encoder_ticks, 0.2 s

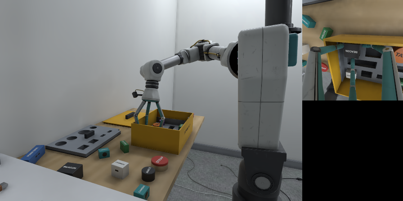R joints 116 59 -124 118 -78 62 -12, 423 -158 43, -2 23 -97, -45 -87 -19, 64, tips 0 -40 199, 37 21 199, -28 17 199. Torso joints 281. Base. Camera 79 539 343, 42 -89 -19, -90 -43 2
3373,2719,638,3392,1156,2749,1916,64,0,-40,199,37,21,199,-28,17,199,281,0,0,2048

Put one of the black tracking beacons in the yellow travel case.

3402,2727,660,3397,1187,2786,1913,68,0,-44,199,37,22,199,-29,17,199,281,0,0,2048
